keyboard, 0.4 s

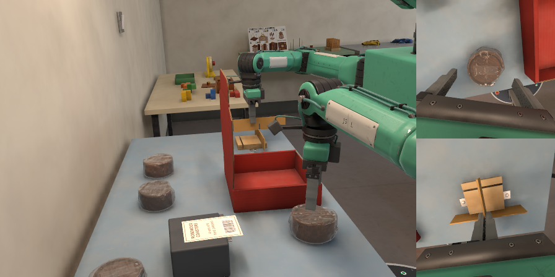R 139 395 1338, 1 100 0, -6 0 100, 2. L 206 386 736, -4 100 2, 35 0 94, 110. Base. Camera 492, -2 32 95, 100 6 0

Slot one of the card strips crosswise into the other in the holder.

R> f26 x2
